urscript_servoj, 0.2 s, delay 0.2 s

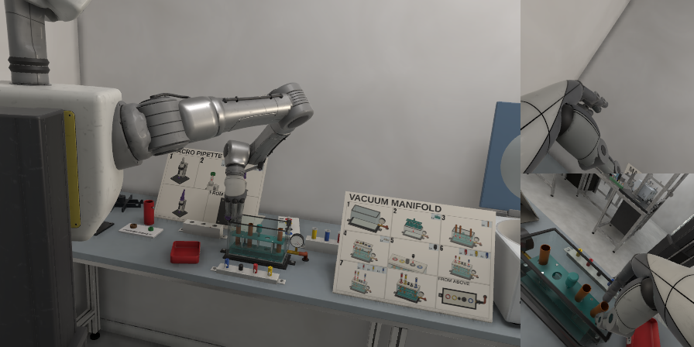R joints 78 75 -111 86 -64 85 23, 461 -436 920, 3 -6 -100, -99 11 -4, 10, tips 15 31 134, 17 67 135, 7 48 78, -11 44 70. L joints 24 36 -31 135 -12 -49 117, 599 99 1221, 54 -83 -16, -81 -45 -38, 104, tips 9 10 133, 25 -112 135, 7 -113 135, -11 -113 131. Torso joints 775. Base. Camera -732 -347 1416, 96 -12 -27, -10 -99 7
servoj([1.3698, 1.3086, -1.9293, 1.5076, -1.1111, 1.4762, 0.4004]) # right
rq_move(231) # right
set_thumb([0.015, 0.031, 0.134]) # right
set_index([0.017, 0.067, 0.135]) # right
set_middle([0.007, 0.048, 0.078]) # right
set_ring([-0.011, 0.044, 0.070]) # right
servoj([0.4180, 0.6361, -0.5468, 2.3545, -0.2083, -0.8498, 2.0494]) # left
rq_move(0) # left
set_thumb([0.009, 0.010, 0.133]) # left
set_index([0.025, -0.112, 0.135]) # left
set_middle([0.007, -0.113, 0.135]) # left
set_ring([-0.011, -0.113, 0.131]) # left
set_torso([0.775])
set_base([0.000, 0.000, 0.0000])

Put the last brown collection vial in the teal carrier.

servoj([1.4550, 1.3193, -1.9383, 1.5065, -1.1575, 1.5789, 0.3496]) # right
rq_move(226) # right
set_thumb([0.016, 0.031, 0.134]) # right
set_index([0.016, 0.070, 0.136]) # right
set_middle([0.007, 0.047, 0.079]) # right
set_ring([-0.011, 0.044, 0.071]) # right
servoj([0.4166, 0.6352, -0.5469, 2.3513, -0.2092, -0.8463, 2.0494]) # left
set_base([0.000, 0.000, -0.0001])
